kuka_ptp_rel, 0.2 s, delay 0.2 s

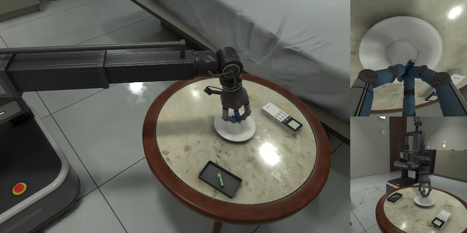R joints -54 213 213 0 -73 -27, 596 763 478, 17 23 -96, 12 96 26, 4, tips 0 -15 146, 6 5 146, -5 4 146. Torso joints 233. Camera 901 212 1151, -50 43 -75, 65 76 1

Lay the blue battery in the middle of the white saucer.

GRIP(0.0)
SET_torso({t1 -15.1})
